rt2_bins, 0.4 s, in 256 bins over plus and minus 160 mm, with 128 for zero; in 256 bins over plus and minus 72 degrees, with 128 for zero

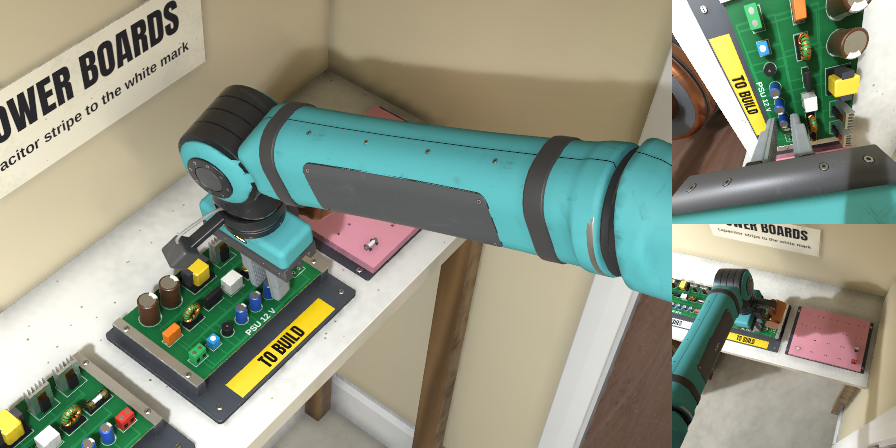R 715 95 36, 2 -16 -99, 99 14 0, 19. Camera 173 539 873, 48 -48 -73, -68 -73 3

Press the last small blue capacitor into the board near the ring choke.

0 133 92 142 135 129 172 211
